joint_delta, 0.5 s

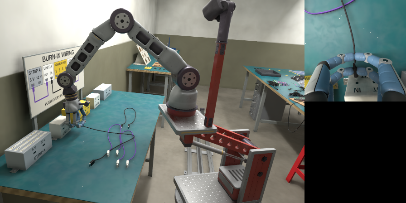R joints 2 48 96 5 47 -72, 834 -4 39, -17 7 -98, 41 91 -1, 0, tips 18 -7 132, 18 6 132, -18 10 128, -18 -11 129. Torso joints 409. Base. Camera 729 1077 570, -23 -91 -34, -97 23 6

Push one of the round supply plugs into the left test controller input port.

R502509484498508500500t500519483i500472474m500477484r500525483 B500500500
